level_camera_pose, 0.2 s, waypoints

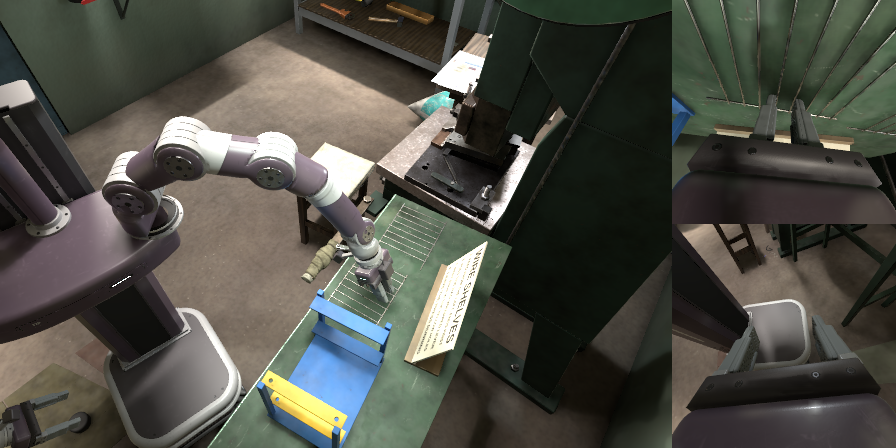R -671 1131 287, 62 58 53, 64 1 -77, 75. L 136 970 536, 36 90 -23, 53 0 85, 24. Base. Camera 1786, 1 79 62, 100 -1 0
R332783322562558553564501423075 L534742384536590477553500585024 B500500500

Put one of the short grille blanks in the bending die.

L534742384536590477553500585000
